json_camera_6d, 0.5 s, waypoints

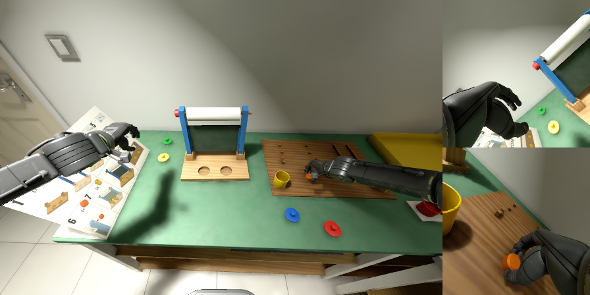R 386 125 725, 0 70 71, 2 -71 70, 27, tips 13 18 105, 20 58 106, 5 58 105, -8 34 56, -18 33 50. L -277 -18 524, 0 34 94, -1 94 -34, 30, tips 12 -18 104, 20 -61 106, 5 -61 105, -8 -34 56, -18 -33 50. Base. Head 0 45. Camera 626, 0 -71 -71
{"right": {"position": [0.386, 0.125, 0.725], "rotation": [-1.000, -0.019, 0.017, 0.025, -0.711, 0.703], "gripper": 0.027, "thumb": [0.013, 0.018, 0.105], "index": [0.020, 0.058, 0.106], "middle": [0.005, 0.058, 0.105], "ring": [-0.008, 0.034, 0.056], "little": [-0.018, 0.033, 0.050]}, "left": {"position": [-0.277, -0.018, 0.524], "rotation": [1.000, 0.004, -0.004, -0.005, 0.940, -0.341], "gripper": 0.030, "thumb": [0.012, -0.018, 0.104], "index": [0.020, -0.061, 0.106], "middle": [0.005, -0.061, 0.105], "ring": [-0.008, -0.034, 0.056], "little": [-0.018, -0.033, 0.050]}, "base": [0.000, 0.000, 0.000], "head": [0.001, 0.784]}

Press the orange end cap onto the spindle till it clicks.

{"right": {"position": [0.386, 0.125, 0.725], "rotation": [-1.000, -0.018, 0.017, 0.025, -0.711, 0.703], "gripper": 0.009, "thumb": [0.014, 0.031, 0.102], "index": [0.019, 0.051, 0.104], "middle": [0.005, 0.052, 0.104], "ring": [-0.008, 0.034, 0.053], "little": [-0.017, 0.033, 0.049]}, "left": {"position": [-0.277, -0.018, 0.524], "rotation": [1.000, 0.004, -0.004, -0.005, 0.940, -0.341], "gripper": 0.030, "thumb": [0.012, -0.019, 0.104], "index": [0.020, -0.061, 0.106], "middle": [0.005, -0.061, 0.105], "ring": [-0.008, -0.034, 0.056], "little": [-0.018, -0.032, 0.049]}, "base": [0.000, 0.000, 0.000], "head": [-0.001, 0.785]}
